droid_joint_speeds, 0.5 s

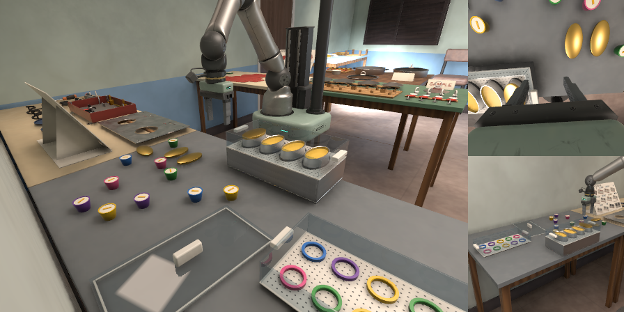R joints 23 26 44 106 -21 57 28, 511 96 161, 0 0 -100, 2 -100 0, 71. Torso joints 471. Base. Camera 1038 700 405, -63 -64 -43, -70 71 -4

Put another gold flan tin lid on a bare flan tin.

[0.06, 0.45, -0.26, -0.25, -0.23, -0.16, -0.25, 0.35, 0.000, 0.000, 0.000, 0.000]
